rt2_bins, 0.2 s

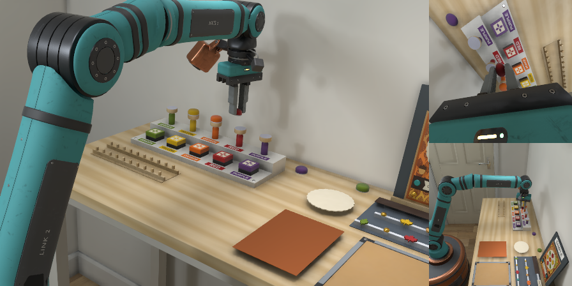R 850 38 956, -1 0 -100, -95 31 1, 19. Base. Camera -275 -630 1380, 78 51 -37, 56 -83 5

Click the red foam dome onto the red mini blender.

0 138 132 116 128 128 128 223 128 128 128
